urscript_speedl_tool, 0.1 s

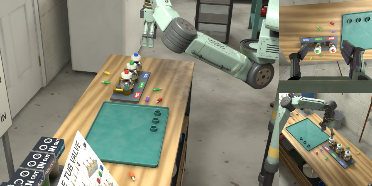R 57 605 1604, -1 100 0, -26 0 -97, 96. Camera 869, 1 47 88, 100 -1 0

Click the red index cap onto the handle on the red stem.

speedl(in_tool([0.035, -0.016, -0.022, 0.00, 0.00, 0.00]), a=5)
rq_move(1)
